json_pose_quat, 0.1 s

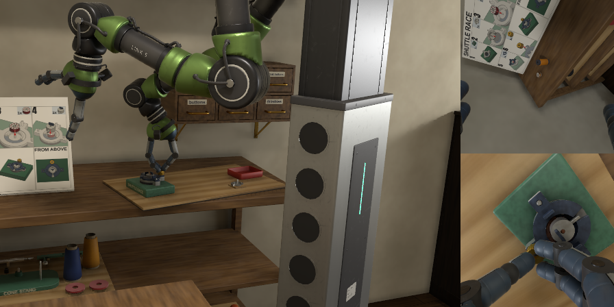R 522 -115 79, 0 1 -100, 78 63 1, 0, tips 0 -11 144, 12 6 147, -12 6 146. L 451 300 310, 77 0 -64, -64 0 -77, 126, tips 0 75 145, 12 -74 147, -12 -74 147. Base. Camera -605 1053 512, 58 -78 -23, -80 -60 5
{"right": {"position": [0.522, -0.115, 0.079], "rotation": [0.002, -0.431, -0.902, -0.006], "gripper": 0.000, "thumb": [0.000, -0.011, 0.144], "index": [0.012, 0.006, 0.147], "middle": [-0.012, 0.006, 0.146]}, "left": {"position": [0.451, 0.300, 0.310], "rotation": [0.298, -0.641, 0.641, -0.299], "gripper": 0.126, "thumb": [0.000, 0.075, 0.145], "index": [0.012, -0.074, 0.147], "middle": [-0.012, -0.074, 0.147]}, "base": [0.000, 0.000, 0.000]}

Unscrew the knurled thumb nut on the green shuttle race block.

{"right": {"position": [0.521, -0.115, 0.078], "rotation": [0.000, -0.097, -0.995, 0.000], "thumb": [0.000, -0.002, 0.140], "index": [0.012, -0.004, 0.143], "middle": [-0.012, -0.001, 0.143]}}
